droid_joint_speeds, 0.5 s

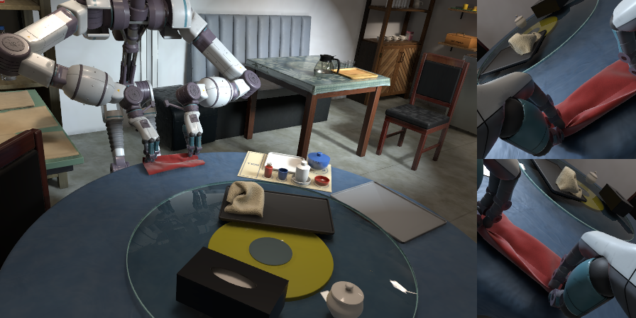R joints 96 49 -111 125 20 -65 90, 565 -106 33, 0 0 -100, 99 17 0, 0, tips 22 52 151, 29 69 154, 6 67 153. L joints 56 42 -64 125 14 -82 68, 572 78 37, 1 -1 -100, -100 4 -1, 0, tips 22 -56 151, 31 -72 155, 6 -64 152. Torso joints 484. Base. Camera 2048 -608 794, -76 48 -43, 49 86 9

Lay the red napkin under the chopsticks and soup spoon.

[0.01, 0.00, -0.03, 0.00, -0.02, 0.01, 0.02, 1.00, 0.000, 0.000, 0.000, 0.000, 0.000, 0.000, 0.000, 0.000, 0.000, -0.01, 0.00, 0.00, 0.00, -0.02, 0.00, 0.01, 1.00, 0.000, 0.000, 0.000, 0.000, 0.000, 0.000, 0.000, 0.000, 0.000, -0.002, 0.000, 0.000, 0.000]
